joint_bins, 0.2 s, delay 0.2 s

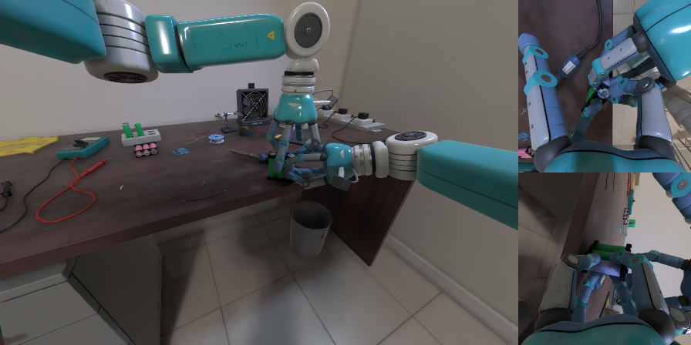R joints 60 -8 -25 31 97 -63 -45, 507 171 797, -13 94 -31, 68 31 66, 24, tips 0 -18 123, 19 0 123, 0 19 123, -19 0 123. L joints 68 40 -58 89 -105 96 -24, 504 176 829, -1 1 -100, 14 -99 -1, 18, tips 0 17 112, 94 0 111, 0 -15 111, -96 0 109. Torso joints 374. Camera 155 47 991, 74 45 -49, 52 -86 0

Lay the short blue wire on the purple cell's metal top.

128 128 128 128 128 128 128 17 128 128 128 128 128 128 128 128 128 128 128 128 134 130 131 130 134 135 130 26 128 127 128 128 128 128 128 129 128 128 128 128 128
